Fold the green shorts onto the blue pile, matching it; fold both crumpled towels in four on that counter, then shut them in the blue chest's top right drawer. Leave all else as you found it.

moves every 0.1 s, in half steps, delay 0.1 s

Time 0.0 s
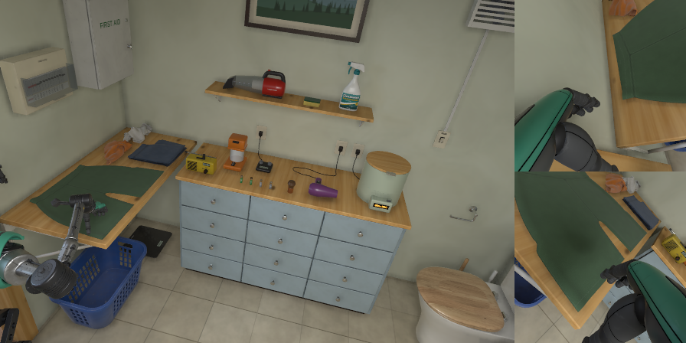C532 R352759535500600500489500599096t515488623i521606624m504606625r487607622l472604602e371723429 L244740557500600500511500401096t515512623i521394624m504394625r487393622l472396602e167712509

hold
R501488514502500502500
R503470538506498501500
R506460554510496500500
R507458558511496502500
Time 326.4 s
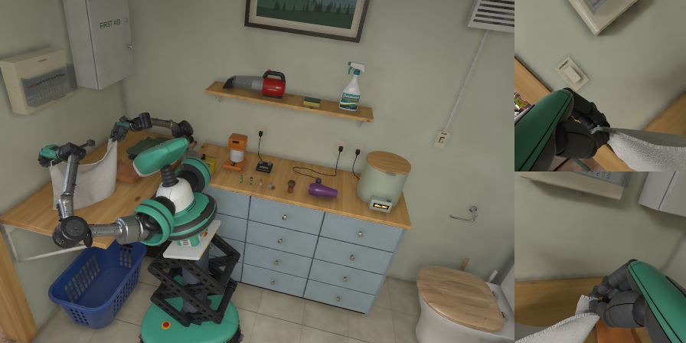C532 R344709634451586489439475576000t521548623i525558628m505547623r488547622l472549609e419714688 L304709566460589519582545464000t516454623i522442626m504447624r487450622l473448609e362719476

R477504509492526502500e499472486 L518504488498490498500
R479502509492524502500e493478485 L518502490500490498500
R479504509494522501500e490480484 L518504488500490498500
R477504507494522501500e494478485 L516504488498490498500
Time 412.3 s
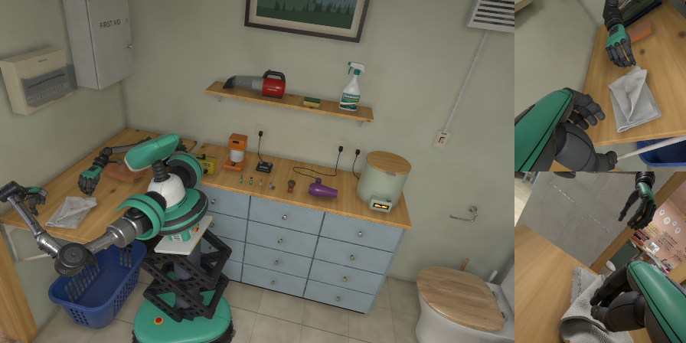C532 R323767602489593464474462411001t515538624i521553625m504555626r487556622l472558609e396743695 L300742534498599514516514402048t515485624i521422625m504422625r487421622l473419609e362741466

R527462539505512497500t500498500i500504500m500502500r500502500l500502500e542470523 L498510552491500498500t500502500i500498500m500498500r500498500
R534460552505514497500t500494500i500508500m500507500r500506500l500506500 L496514563489502498500l500499500e464494529
R541460560505514497500t500498500i500502500m500502500r500501500l500502500 L496516571489502498500t500502500l500498500
R544458568505514497500t500493500i500506500m500507500r500506500l500507500 L495518577490502500500m500499500
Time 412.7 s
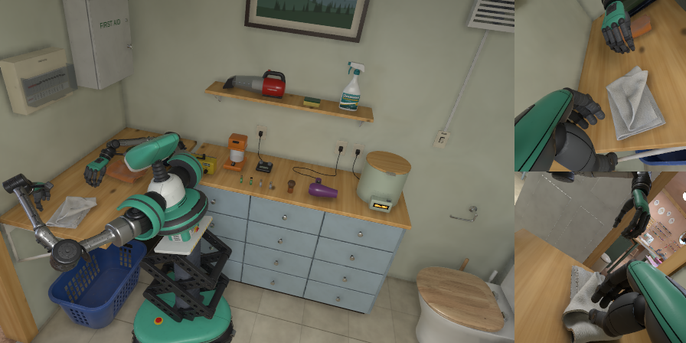C532 R330758613487594469464466413013t515533625i521561625m504561626r487561622l472563610e407737701 L299745547499600506515506401052t515486624i521420625m504420625r487419622l473418609e354740472

R547460571507514496500t500498500i500501500m500501500r500502500l500502500 L496522581490502500500t500502500i500499500m500499500r500499500l500498500
R548462573507514496500t500494500i500506500m500506500r500507500l500506500 L494524581489502498500m500499500
R547464571505514497500t500498500i500502500m500501500r500502500l500501500 L494524581489502498500i500498500m500498500r500498500l500499500
R544466566505514497500t500493500i500507500m500507500r500507500l500506500 L497524577490502500500
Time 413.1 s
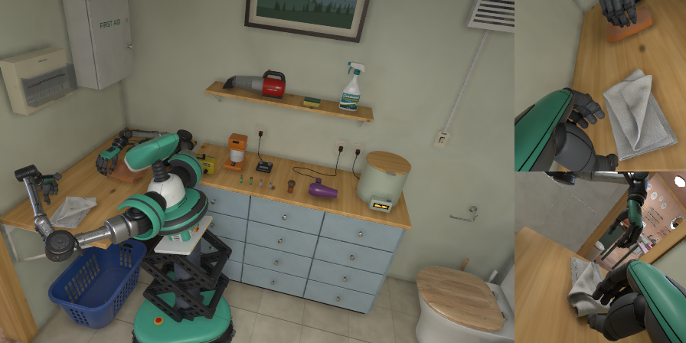C532 R338751628486595474455470416022t515529625i521565625m504565625r487566622l472568610e424736705 L298750563501600499514499401054t515488624i521419625m504419625r487419622l473416609e343740484

R541470560507514496500t500498500i500502500m500502500r500501500l500501500 L498522572490502500500m500499500e468490550
R535472554505512497500t500494500i500506500m500506500r500506500l500506500e550498505 L499522566492502500500
R532474548503508497500t500499500i500501500m500501500r500501500l500502500e541498501 L498522562492502500500t500501500
R531476544503508497500t500494500i500506500m500506500r500506500l500507500e539500499 L499522560492502500500
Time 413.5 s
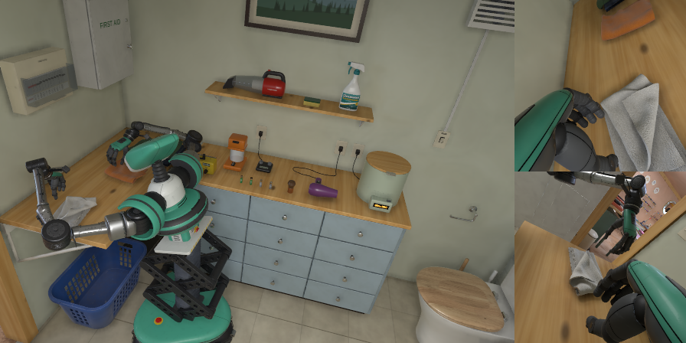C532 R347744641485597479446474420032t514524625i521570625m504570626r487571622l472573610e435736706 L297755578501600491512491401056t515488624i521418625m504418625r487417622l473415609e337738496

R531480544502508498500t501498500i500501500m500501500r500501500l500501500 L501524557492504502500
R530478542502508498500t501494500i500506500m500506500r500506500l500505499 L500524555494504501500
R530480540503510497500t500498500i500501500m500501500r500501500l500501499 L500524555494504499500i500499500m500499500r500499500l500499500
R527482537503510497500t500495500i500505500m500505500r500505500l500505500 L500524553492504500500
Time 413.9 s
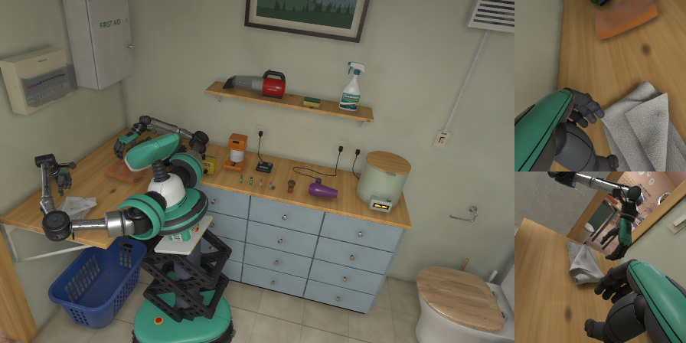C532 R353740650485597481441476423041t515519625i521575625m504575626r487576622l472577609e443737705 L297760590501599485509485402056t515489624i521418625m504418625r487417622l473415609e333738507

R526484535502508498500t500498500i500501500m500501500r500501500l500502500 L501526551492504500500
R524486533502508498500t500496500i500504500m500504500r500504500l500503500 L503526551492504500500
R521488530502508498500l500502500 L502524545494502499500
R515492519502506498500i500502500 L502514526496502501500
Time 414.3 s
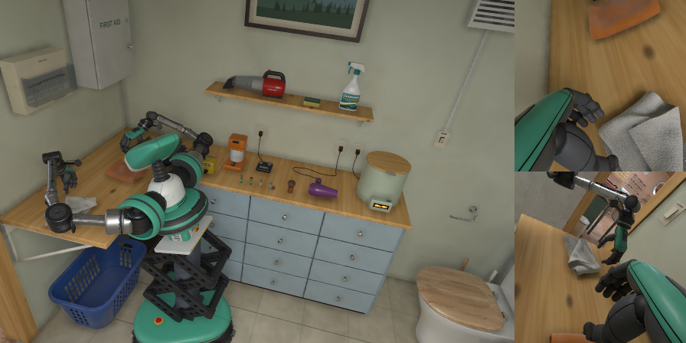C532 R359736659486598484434478428049t515515625i521579625m504579626r487579622l472581609e449739704 L297766603502598478506478403057t515489624i521417625m504417625r487417622l473414609e331738518

L500504508
hold
hold
hold
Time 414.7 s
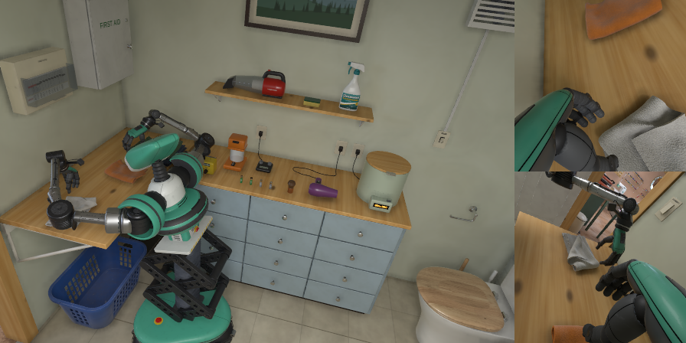C532 R360736660486598484434479428050t515514625i521579625m504580626r487580622l472582609e449739704 L297767604501597477506477403057t515489624i521417625m504417625r487417622l473414609e331738520

R500500500
L502510500
L500532500
L500546500i500501500m500501500r500501500l500501500
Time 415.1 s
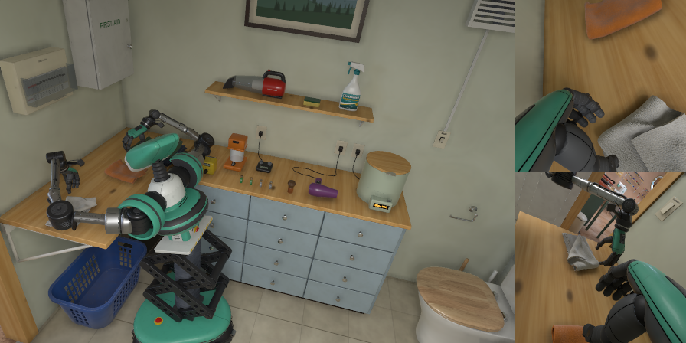C532 R360736660486598484434479428050t515514625i521579625m504580626r487580622l472582609e449739704 L297772604501597477506477403057t515489624i521417625m504417625r487417622l473414609e331740519

L500544500
L500534498
L502528498
L502522500
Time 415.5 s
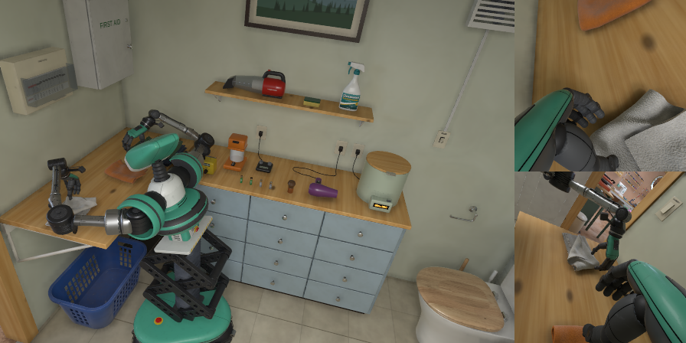C532 R360736660486598484434479428050t515514625i521579625m504580626r487580622l472582609e449739704 L297779604501597477506477403056t515489624i521418625m504418625r487417622l473415609e331744518

L500520500
L500520500e501502494
L500516500
L500510500
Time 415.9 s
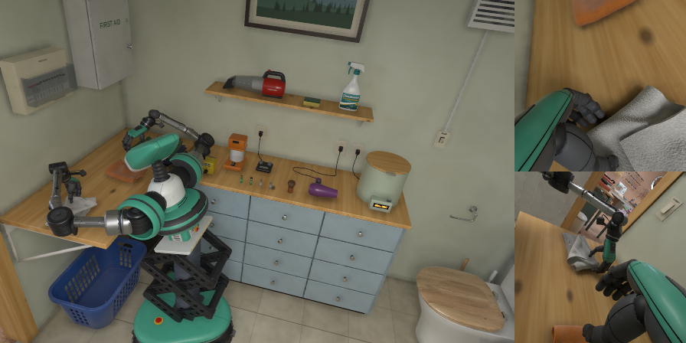C532 R360736660486598484434479428050t515514625i521579625m504580626r487580622l472582609e449739704 L297783604501597477506477403056t515489624i521418625m504418625r487417622l473415609e331745517

L500508500
hold
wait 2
L502500500t501498500i500501500r500505500l500505500
Lt501490499i500505500m500502500r500506500l500506500
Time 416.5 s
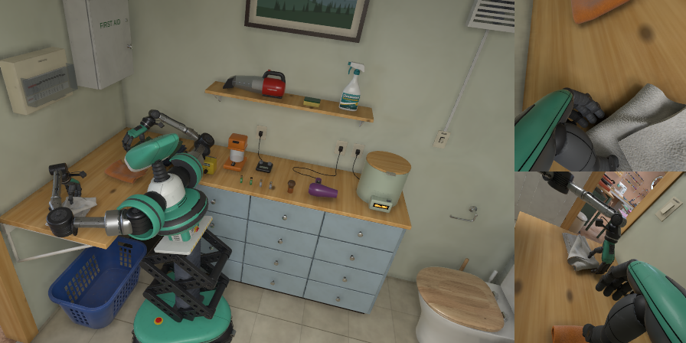C532 R360736660486598484434479428050t515514625i521579625m504580626r487580622l472582609e449739704 L297784604501597477506477403056t515489624i521418625m504418625r487418622l473416609e331745517

L502500498t500495500m500505500r500504500l500503500
L500500498t500494500m500503500r500503500l500503500
L500502498498500500500t500499500
Lt500496500i500504500m500505500r500504500l500505500
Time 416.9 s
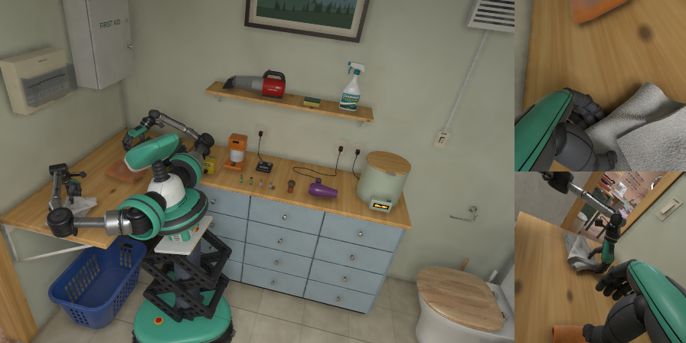C532 R360736660486598484434479428050t515514625i521579625m504580626r487580622l472582609e449739704 L297784603501597477506477403046t515483624i521423625m504421625r487423622l473421609e331745517

L502500498l500503500
Lt500496500i500504500m500505500r500505500l500505500
L500502498t500496500i500504500m500505500l500503500
L500502498t500496500i500504500m500505500r500505500l500505500
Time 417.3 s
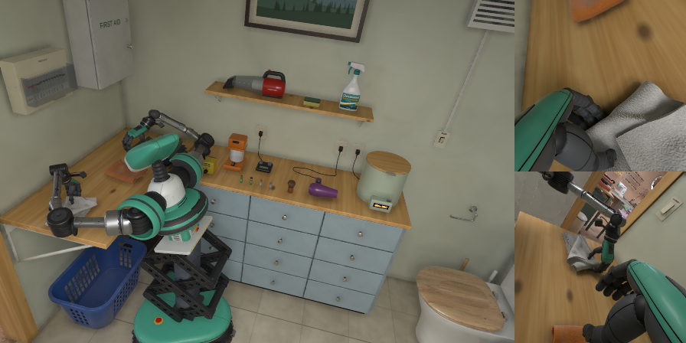C532 R360736660486598484434479428050t515514625i521579625m504580626r487580622l472582609e449739704 L297784603501597476506476403039t515481624i521427625m504427625r487428622l473427609e331745516

Lt500495500i500504500m500505500l500503500
L501500496t500495500i500504500m500505500r500505500l500504500
L501502496t500494500i500504500m500504500l500503500
Lt500494500i500504500
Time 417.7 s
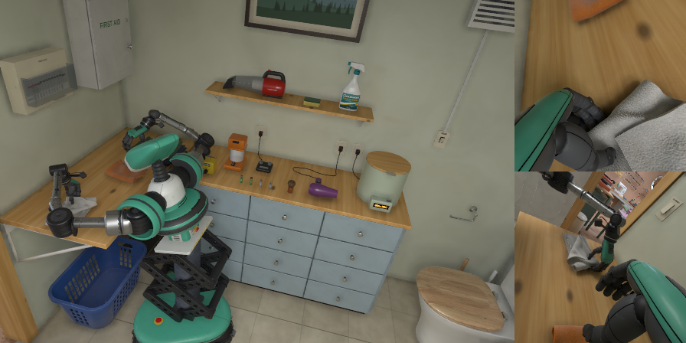C532 R360736660486598484434479428050t515514625i521579625m504580626r487580622l472582609e449739704 L298784602501597476506476403031t515478625i521432625m504433625r487433622l473431609e331745516

L500502498t500496499i500501500r500502500l500503500
Lt501485497i499506499m500504499r500505500l500505500
Lt502476493i499510497m500507498
Lt503473491i499512496m500507497l500503500
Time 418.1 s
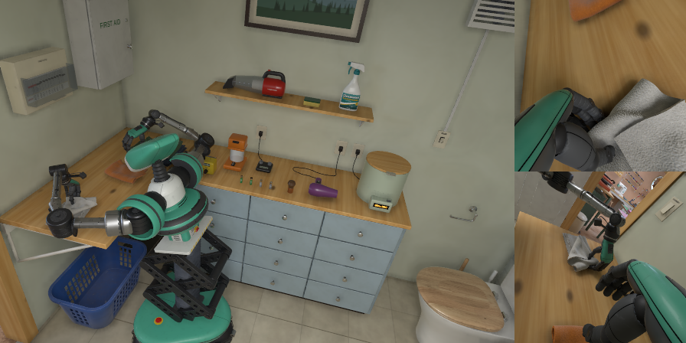C532 R360736660486598484434479428050t515514625i521579625m504580626r487580622l472582609e449739704 L298785602501597476506476403016t515469623i521437624m504437625r487438622l473437609e331746516

L500502498i500510497m500506498r500503499l500503500
hold
Lt502481493i500510497
Lm501506498r500502500l500501500
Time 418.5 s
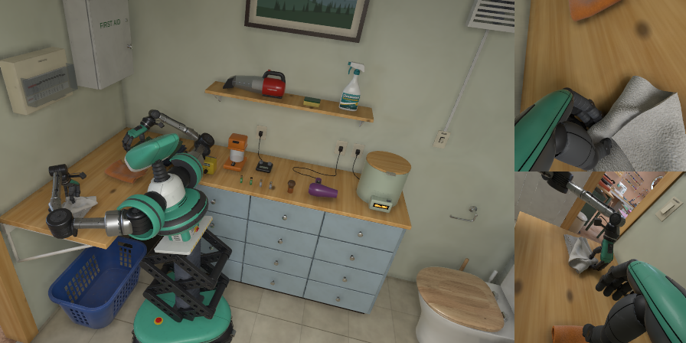C532 R360736660486598484434479428050t515514625i521579625m504580626r487580622l472582609e449739704 L297785602501597476506476403012t515465623i521439624m504439624r487441622l473440609e331746515

Lt502480493i499511497l500501500
Lr500502500
Lm500507498r500502500l500501500
Lt502479492i500512496r500502500l500502500
Lr500502500
Lm500507498r500502500
hold
L500504498
Li500513496m500507497r500502499l500501500
hold
Lt503478491
hold
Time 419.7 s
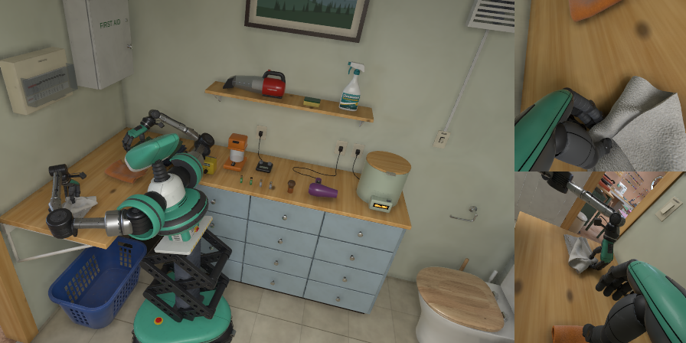C532 R360736660486598484434479428050t515514625i521579625m504580626r487580622l472582609e449739704 L297785602501597476506476403010t516465623i522440625m504441625r487444622l473443609e331746515

Lm501508498
Lt502476491i499513496
L500498498t503475490i499514495m501508497
L500490498t503474490i498515495m500509497r501503500l500501500
L500484498m500509496
L502478498502500500500l500501500
L502476498t503473489i500516494m500510496r500503499l500502500
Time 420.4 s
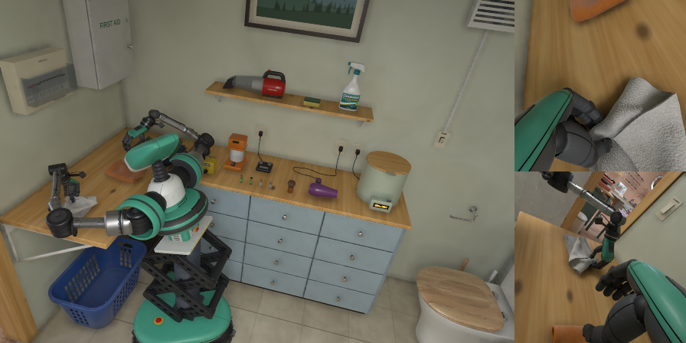C532 R360736660486598484434479428050t515514625i521579625m504580626r487580622l472582609e449739704 L297782601501597476506476403010t515465624i520440625m504441626r488445622l473444609e331745515

L502474498502500500500
L501470496504500499500
L501464494506500501500m501510496
L502460491508500500500
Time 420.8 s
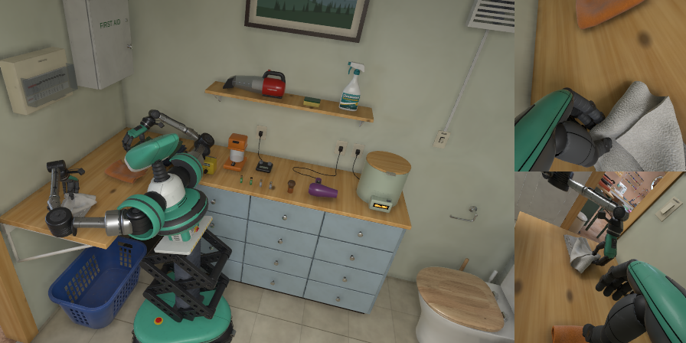C532 R360736660486598484434479428050t515514625i521579625m504580626r487580622l472582609e449739704 L298776601501598479505479402009t516465624i522440625m503441626r487445622l473446609e331743514

L504456489508498500500
L503454487508500500500i499517494
L503452487508500500500e504482483
L503454487508500500500
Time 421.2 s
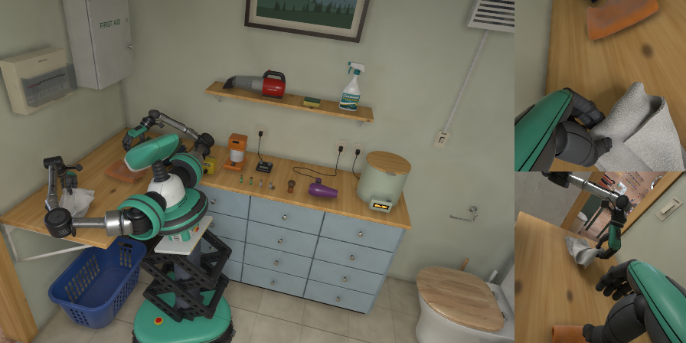C532 R360736660486598484434479428050t515514625i521579625m504580626r487580622l472582609e449739704 L298765598501599486506486401009t516465624i522440626m504441626r487445622l473446609e332740510

L504454489506500501500t503473488m501511495r500503500l500501500
L506456488506498501500
L506458488506498501500
L506460490506498501500
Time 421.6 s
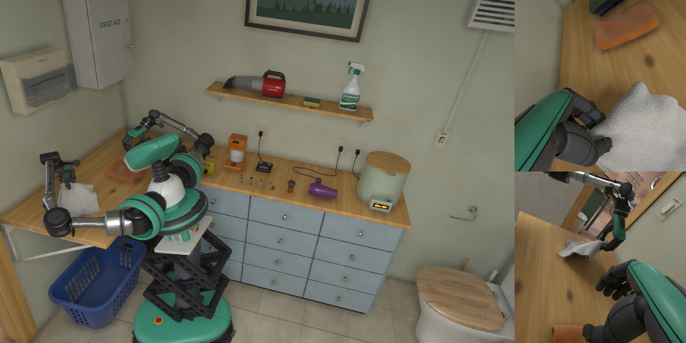C532 R360736660486598484434479428050t515514625i521579625m504580626r487580622l472582609e449739704 L299756596500600491507491401009t516464624i522440626m504441626r487446623l473447609e333738507

L508460490508498498500
L508458490508498498500
L508460490506498501500
L509460494506498501500
